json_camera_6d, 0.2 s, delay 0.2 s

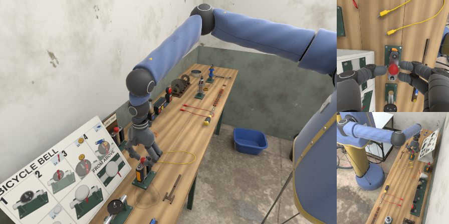R -106 204 831, -1 85 53, 91 23 -35, 26, tips 0 -25 159, 15 24 160, -15 23 160. Base. Camera 736, 2 -84 -54
{"arm": {"position": [-0.106, 0.204, 0.831], "rotation": [0.414, -0.480, 0.774, 0.910, 0.227, -0.346], "gripper": 0.026, "thumb": [0.000, -0.025, 0.159], "index": [0.015, 0.024, 0.160], "middle": [-0.015, 0.023, 0.160]}, "base": [0.000, 0.000, 0.000]}

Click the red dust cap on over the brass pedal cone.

{"arm": {"position": [-0.100, 0.168, 0.805], "rotation": [0.414, -0.480, 0.773, 0.910, 0.227, -0.346], "gripper": 0.042, "thumb": [0.000, -0.036, 0.159], "index": [0.015, 0.035, 0.160], "middle": [-0.015, 0.034, 0.160]}, "base": [0.000, 0.000, 0.000]}
